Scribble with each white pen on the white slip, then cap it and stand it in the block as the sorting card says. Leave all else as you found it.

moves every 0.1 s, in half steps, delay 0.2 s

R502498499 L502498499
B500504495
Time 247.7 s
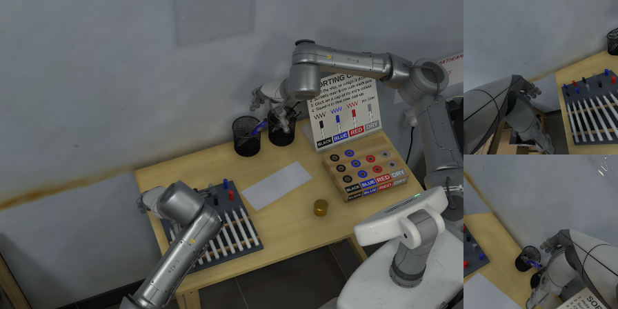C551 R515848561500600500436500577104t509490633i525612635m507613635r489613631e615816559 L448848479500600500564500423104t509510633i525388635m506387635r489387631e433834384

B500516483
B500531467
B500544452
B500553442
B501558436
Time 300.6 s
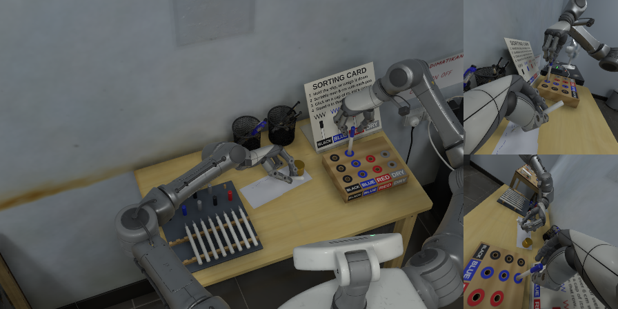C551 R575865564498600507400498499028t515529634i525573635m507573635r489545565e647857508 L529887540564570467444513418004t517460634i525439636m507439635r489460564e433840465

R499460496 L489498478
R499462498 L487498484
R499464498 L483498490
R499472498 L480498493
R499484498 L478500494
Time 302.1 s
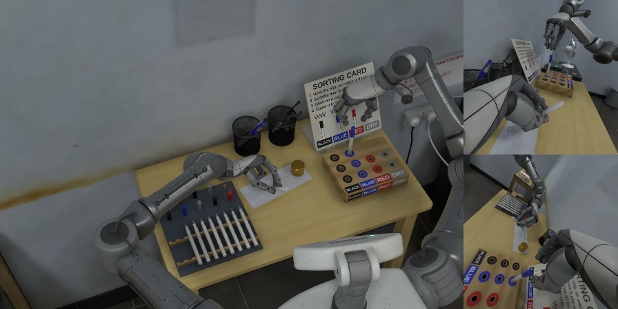C551 R575854564498600507400498499034t514525634i526575635m507576635r489544571e645851511 L517887531564570467444513418004t517460634i525439636m507439635r489460564e422841456

L488496486
L487486488
L491476489
L498466484
L506460478
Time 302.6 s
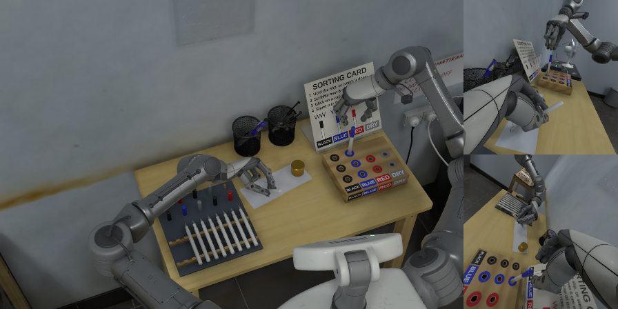C551 R575854564498600507400498499034t514525634i526575635m507576635r489544571e645851511 L513886529564570467444513418004t517460634i525439636m507439635r489460564e419840453

L514462475
L513472478
L507484484
L503492492
hold
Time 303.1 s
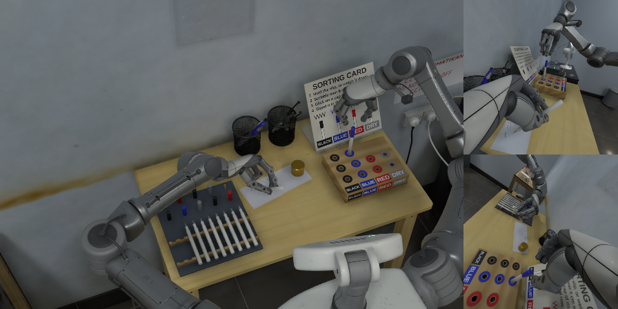C551 R575854564498600507400498499034t514525634i526575635m507576635r489544571e645851511 L515878524563570467444513418004t517460634i525439636m507439635r489460564e416833451

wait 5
R499496496
hold
hold
hold
Re506490498
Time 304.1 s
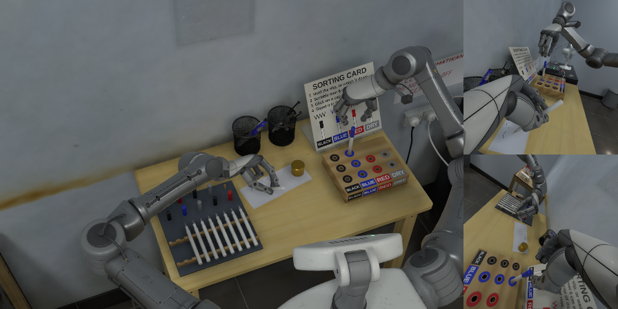C551 R575854564498600507400498499034t514525634i526575635m507576635r489544571e645851511 L515877524564570467444513418004t517460634i525439636m507439635r489460564e416833451

Re519466494
Re530446490
Re533436487
Re529436486
Re523440487 Le504504505
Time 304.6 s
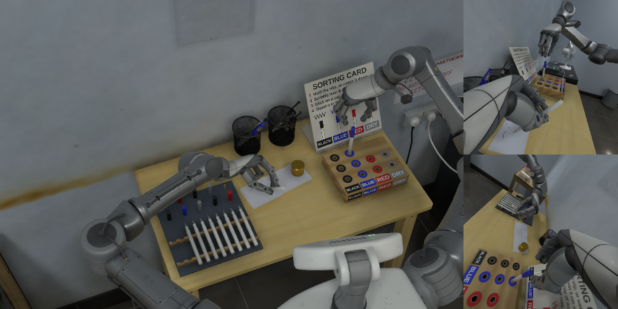C551 R575854564499600507400499499034t514525634i526575635m507576635r489544571e649844509 L515877524564570467444513418004t517460634i525439636m507439635r489460564e416833451

Re516440487
Re513444488
Re510444487
Re504446490
Re501448491
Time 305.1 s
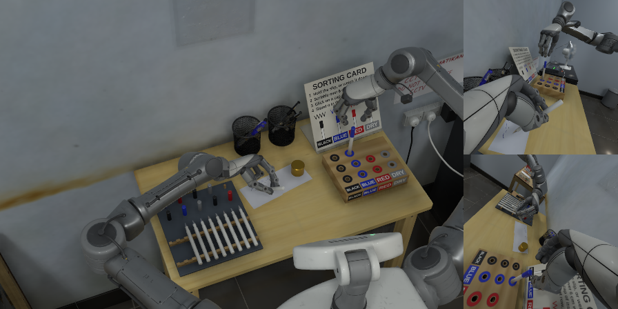C551 R575854564499600507400499499034t514525634i526575635m507576635r489544571e656827505 L515877524564570467444513418004t517460634i525439636m507439635r489460564e416833451

Re497450493
Re496450491
Re494454491
Re493456492
Re489456494
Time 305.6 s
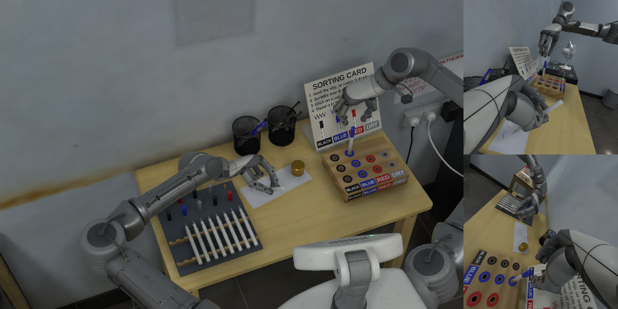C551 R575854564498600507400498499034t514525634i526575635m507576635r489544571e657813501 L515877524564570467444513418004t517460634i525439636m507439635r489460564e416833451

R499498496e487456494
Re485456495
Re483454494
Re479456496
Re480464497
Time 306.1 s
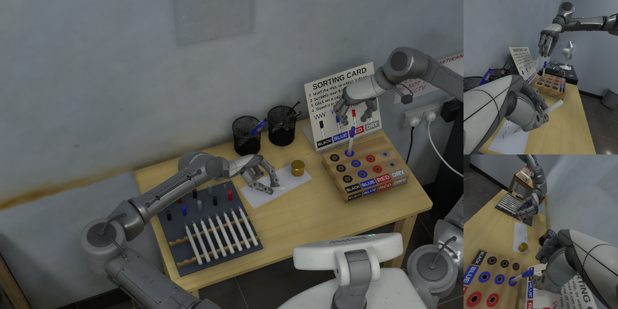C551 R575854564498600507400498500034t514525634i526575635m507576635r489544571e656800498 L515877524564570467444513418004t517460634i525439636m507439635r489460564e416833451

hold
R501498497
hold
hold
hold
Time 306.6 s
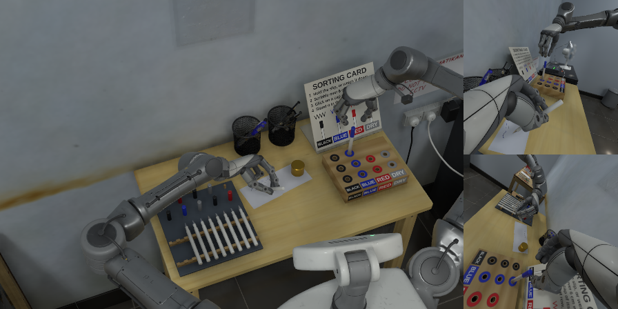C551 R575854564498600507400498500034t514525634i526575635m507576635r489544571e653793497 L515877524564570467444513418004t517460634i525439636m507439635r489460564e416833451

Rt500503500i500497500m500497500 L507494495512506504500
Rt500501500i499500500m500499500 L516490491526512507500
Rt500506499i499498499m500497499r500500499 L525486488541518510500e504494505
Rt500501500i500498500m500498500r500499500 L533484485550524512500e508486510
Rt500501500i501500500m500499500 L538482482558528515500e507488508
R494498496t500505499i500497500m500497499r500500499 L542480481563530518500e507492508
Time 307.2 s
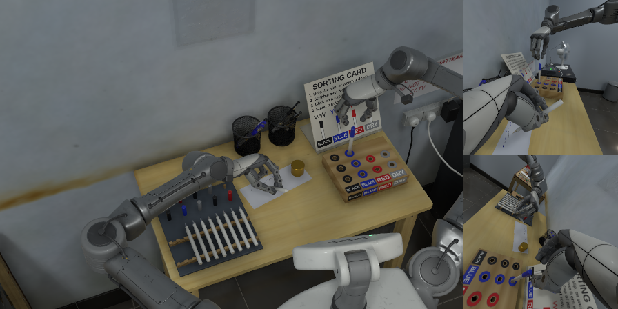C551 R575854564498600507400498500031t515527634i525574635m507574635r489544571e653793497 L518876523558578475437524426004t517460634i525439636m507439635r489460564e416832451

R476498488500498500500t500501500i500499500m500499500r500501500 L541484479565532517500e507492508
R453498480499496498500t500502500m500499500 L541490479565532517500e511490511
R423496470499494498500t500506499i500497500m500497500r500500498 L539496480566532514500e511492511
R403498462497492499500t500498500i500501500m500501500r500500501 L539502480566532514500e511496511
R388502457497490499500t500504500i500498500m500498500r500500499 L539510480565530517500e512512513
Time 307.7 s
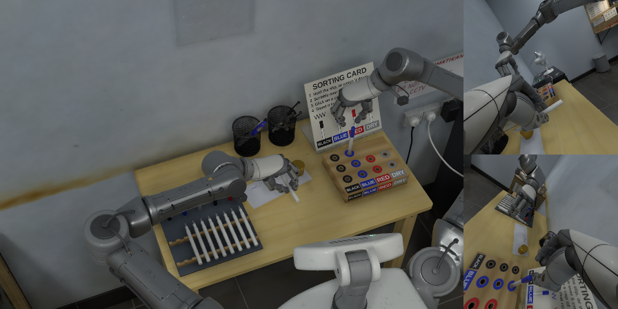C551 R570854562498600507400498498025t515531633i525572635m507572635r489544571e651792498 L528873520542590510416543467004t517460634i525439636m507439635r489460564e418827453

R383508455497490499500t499496502i500501501m500502501r500500502 L539516478565530517500e509540511
R378516454498490501500t499497501 L539518478566532514500
R380524454498490501500i500501500 L539520480566532514500
R383530455498490501500 L537522481565532517500
R383534456500490500500e406504534 L538522482565532517500
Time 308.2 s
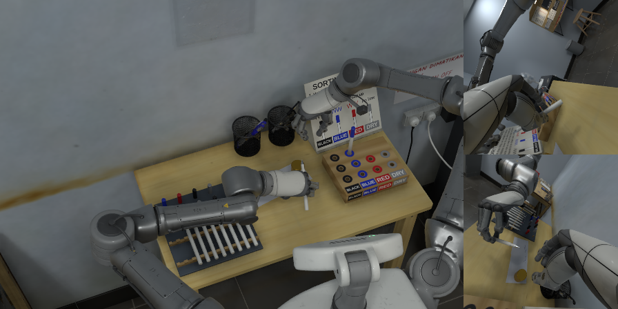C551 R541856552499600504401500490024t515531634i525571636m507571635r489544571e634789506 L538875517537578551407533518004t517460634i525439636m507439635r489460564e421833455

R383536456498490501500 L538522482564530515500
R383536456498490501500 L534524484562528514500
R383538456498490501500 L527532487553526513500
R383536455498490501500 L520540492539520510500
R383536456498490501500 L513540495521510504500
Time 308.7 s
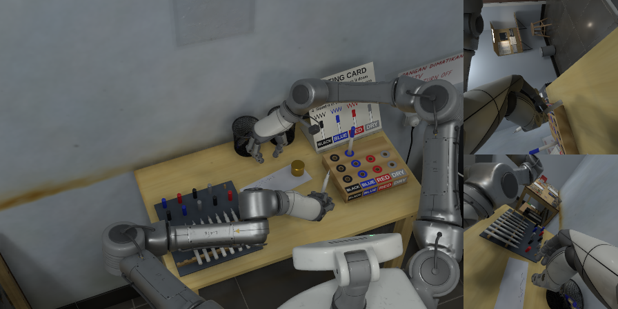C551 R511865540500600502402501480026t515529634i525571635m507572635r489544572e610790514 L549880514546545576415497553004t517460634i525439636m507439635r489460564e425848458

R386538458501492502500 L505534496
R403544462501492502500 L501522497
R423548470501494502500 L499510498500500500500
R459548484
R487542494 L501500497
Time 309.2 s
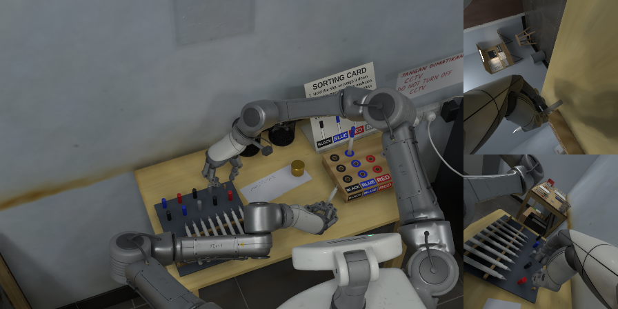C551 R481876529501600500404501472026t515529634i525571635m507572635r489544572e582798517 L552889513551533579421482559004t517460634i525439636m507439635r489460564e427857457

R502526499501500502500
R502514499
hold
hold
hold
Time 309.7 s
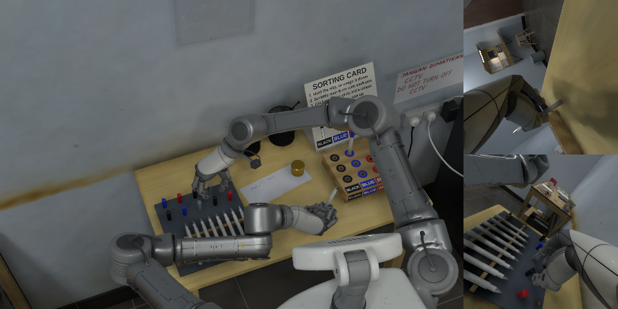C551 R475885527501600500404501470026t515529634i525571635m507572635r489544572e576805517 L552889513551533579421482559004t517460634i525439636m507439635r489460564e427857457

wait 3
R502498499
R504498500 L502498499
L504500499
hold
hold
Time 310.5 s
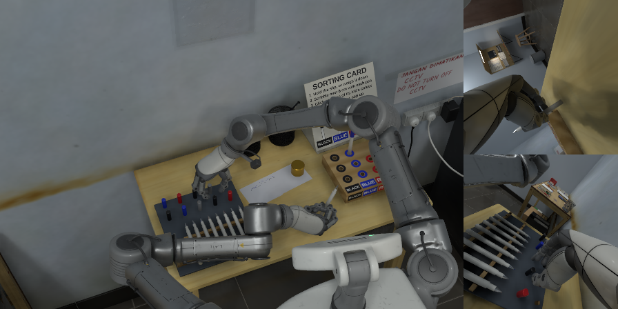C551 R475886528500600500404501471026t515529634i525571635m507572635r489544572e576805518 L552889513551533579421482559004t517460634i525439636m507439635r489460564e427857457

hold
R503510497t501504500i500497500m500496500
R505520496t501506500i500496500m500495500
R503526497498502501500i500496500m500495500
R501524497t501504500i500495500m500495500
R501516497t501504500i500495500m500495500
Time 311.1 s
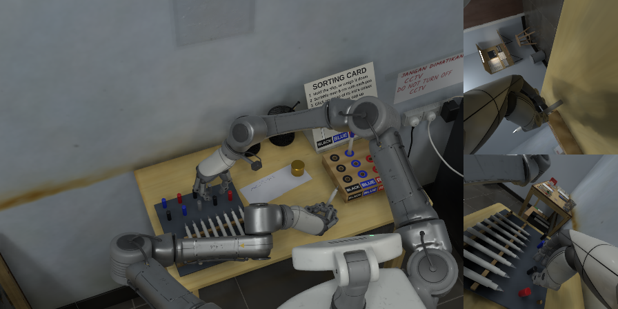C551 R476888527501600500404501470021t516532634i525569635m507569636r489544572e577806518 L552890513551533579421482559004t517460634i525439636m507439635r489460564e427857457

R501508497t501504500i500495500m500495500
R502504499t501504500i500495500m500494500
Rt501504500i500495500m500494500
Rt500499500i500495500m500497500
R501496497t500504498i499498499m500498498r500500499
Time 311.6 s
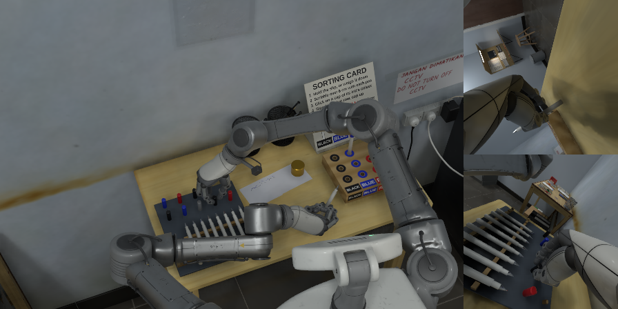C551 R476892527500600499404500471007t517538634i526562636m507561636r489544572e576809519 L552890513551533579421482559004t517460634i525439636m507439635r489460564e427857457

R501480497t501510497i499497498m500496497r500500497
R504460499t502517494i498495497m500494496
R516442502501500502500t501516495i499493497r500500497
R532438504499500503500t501513495i498492497m499494497r500500497
R564442515496502506500t501512496r500500497 L502498499
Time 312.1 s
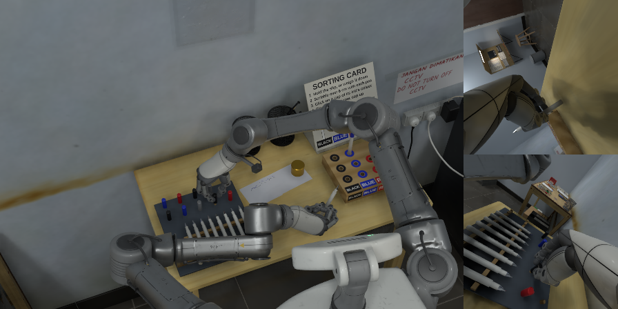C551 R476888527500600499404500471003t517541634i526561635m507559635r489544569e577806518 L552890513551533579421482559004t517460634i525439636m507439635r489460564e427857457

R595446522495504509500t501512496r500500497
R614450525494504511500t500512496r500500497
R618450526494504511500t500512496i499491497r500501497
R619450528491504510500t500512496r500501497
R618450526491502510500t500512496
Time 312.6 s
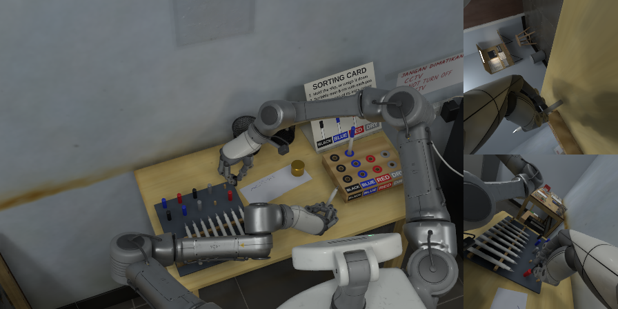C551 R494874532493600497404493474002t517542633i525561635m506558634r489544565e599799518 L552890514552533579421482559004t517460634i525439636m507439635r489460564e427857457

R619450523491502510500t500512496i498492497r500501498
R620452520491504510500t500512496m500495498
R621458505491504510500t500512496r500501499
R622468487492504512500t500513496r500501499
R619480463490504513500t500513496
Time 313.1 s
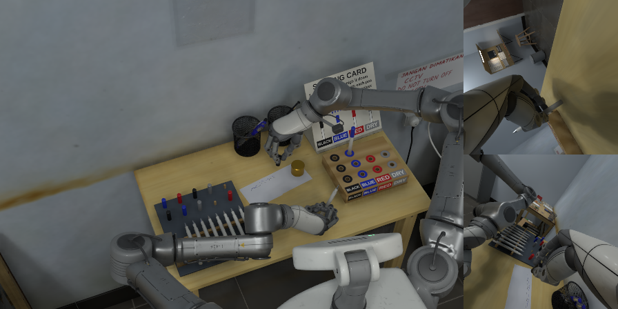C551 R525860538483598491404481478001t517542633i526560635m506558634r489545561e632800512 L552890514551533579421482559004t517460634i525439636m507439635r489460564e427857457

R613492444490504513500t500513496e607514429
R596502438491504510500t500512495e590512429
R576508442492502507500t500512495e570514439
R555514454t500512495e547508455
R537512468t499512496e529506471
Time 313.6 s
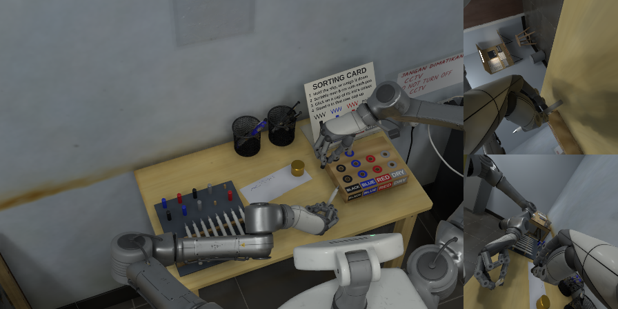C551 R555856529471595486406469484001t517542634i526560635m506558635r489546560e661803494 L552890513552533579421482559004t517460634i525439636m507439635r489460564e427857457

R520508479t499512496e514504486
R509502490t499512496
Rt499513496
Rt499512496
R499500496t499512496
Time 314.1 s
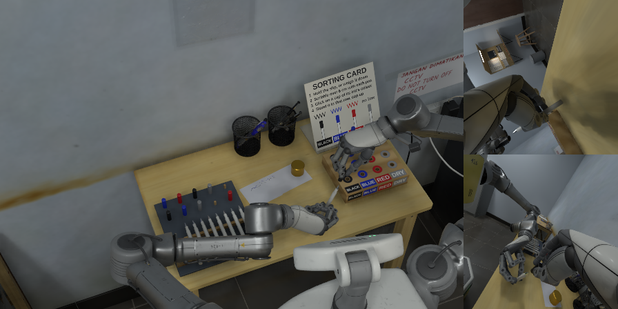C551 R564859521469594484407467485001t517541633i526560635m506558635r489546560e669804486 L552890514551533579421482559004t517460634i525439636m507439635r489460564e427857457

Rt499512495
Rt499512495
Rt499512496
Rt499512496
Rt499512496
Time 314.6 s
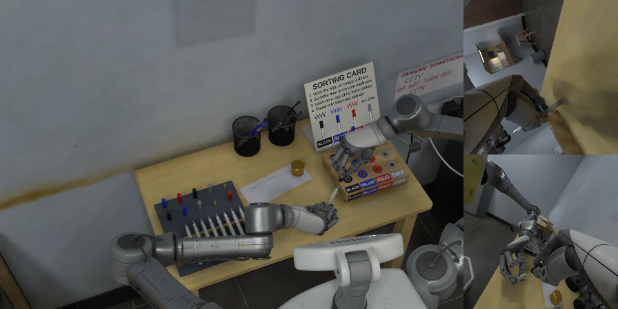C551 R564859521470594484407467484001t517542633i526560635m506558635r489546560e669804486 L552890514551533579421482559004t517460634i525439636m507439635r489460564e427857457

Rt499512496m500496498
Rt499512496
R497498497t499512496
Rt499512496
Rt498512496
Rt498512496
Rt498512496
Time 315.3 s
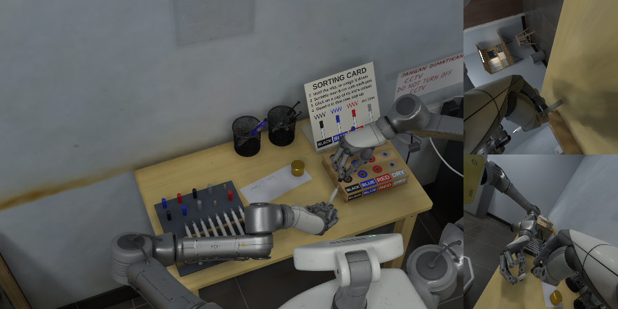C551 R564859521470594484407467484002t517541634i526560635m506558635r489546560e669804486 L552890514551533579421482559004t517460634i525439636m507439635r489460564e427857457

Rt498512496
R500502496500502504500t498512496
R503508492497502510500t498512496
R503516490497500510500t498512496
R496522491t498512496
R491524493t498512496
R488524492t498512496
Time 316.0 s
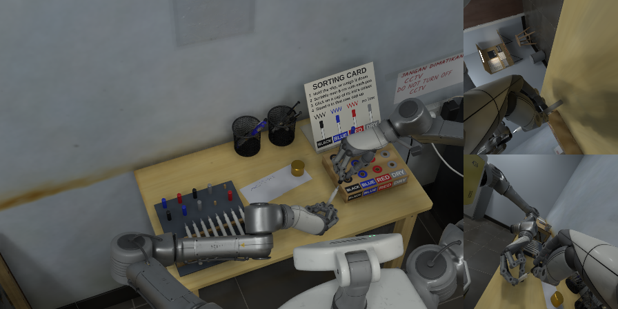C551 R564861520465592483408462485002t517541634i526560635m506558635r489546560e671806485 L552890514551533579421482559004t517460634i525439636m507439635r489460564e427857457

R490522491t498512496
R493520492t498512496i498491497
R494512496t498512496m500496499
R497504497t498512496
Rt498513495
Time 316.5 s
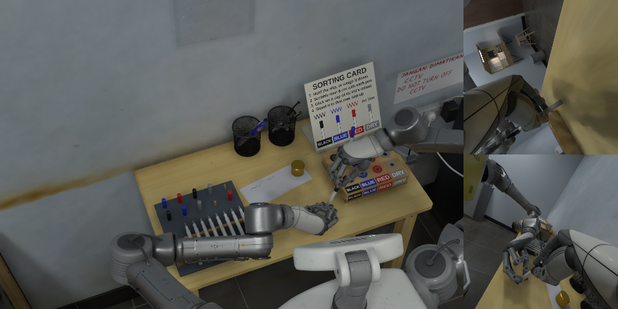C551 R562867519465592483409462485002t517541634i526560635m506558635r489546560e670808487 L552890514551533579421482559004t517460634i525439636m507439635r489460564e427857457

Rt498513495m500496498
Rt497513495
Rt499506498i499496498m500498499
Rt500500501i500499500m500500501
Rt500499500i500501500m500501500
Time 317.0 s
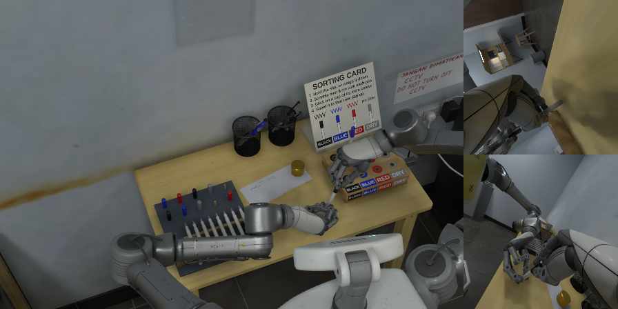C551 R561868519465592483409462485001t517541634i526560635m507558635r489546560e670808488 L552890514551533579421482559004t517460634i525439636m507439635r489460564e427857457

hold
Rt500500499i500501499m500501499
Rt500499500i500501500m500502500
Rt499495500i500505500m500506500r500500501
Rt499494500i499507500m500510500r500498505
